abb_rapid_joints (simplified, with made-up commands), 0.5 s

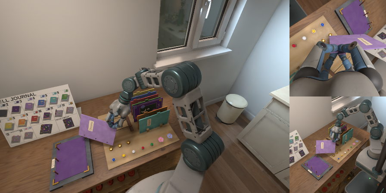R joints 54 -71 28 101 -42 41 35, 476 157 180, -13 49 -86, 97 24 -1, 5, tips 0 -11 156, 11 0 156, 0 12 156, -12 0 156. Torso joints 579. Base. Camera 18 136 796, 69 -24 -69, -33 -94 0
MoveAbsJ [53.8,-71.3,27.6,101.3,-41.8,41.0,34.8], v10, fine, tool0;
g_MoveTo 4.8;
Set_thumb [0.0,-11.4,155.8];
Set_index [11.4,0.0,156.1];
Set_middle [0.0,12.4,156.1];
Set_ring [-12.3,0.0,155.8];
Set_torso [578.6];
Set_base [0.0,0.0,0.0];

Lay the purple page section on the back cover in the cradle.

MoveAbsJ [56.5,-76.1,30.4,114.2,-48.0,15.7,53.7], v200, fine, tool0;
g_MoveTo 0.0;
Set_thumb [0.0,10.3,141.4];
Set_index [-21.3,0.0,131.3];
Set_middle [0.0,-21.1,130.4];
Set_ring [20.6,0.0,131.1];
